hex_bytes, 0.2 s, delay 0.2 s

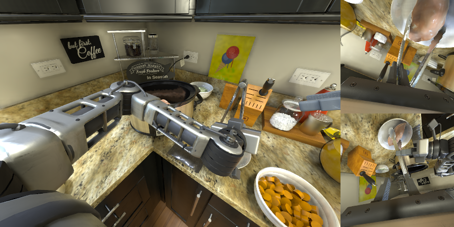R 300 142 220, -45 61 65, -83 -2 -55, 39. L 227 280 288, 61 34 71, -79 23 57, 5. Base. Head 28 38. Camera 435, 0 62 79, 100 0 0

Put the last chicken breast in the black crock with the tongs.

6FC8139436D67D0705A58800800800800800800FFF800800800800800
